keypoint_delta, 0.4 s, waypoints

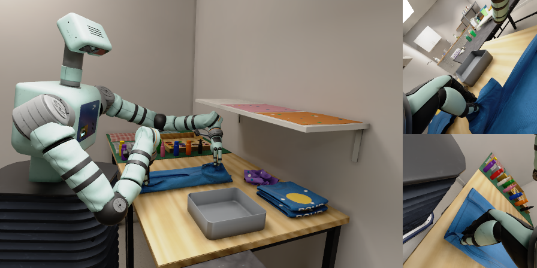R -198 420 978, 8 98 -20, -19 22 96, 0, tips 13 32 106, 18 44 106, 5 44 106. L 78 364 1078, 6 99 -13, -20 14 97, 0, tips 12 -31 105, 18 -42 105, 4 -41 105. Base. Camera 1242, 1 22 98, 100 -4 0

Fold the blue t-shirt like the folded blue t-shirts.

R487504531513488471513493469t505539479i496474486m498488493 L480501548505499481509496483t506466481i496525486m500511494 B500500500
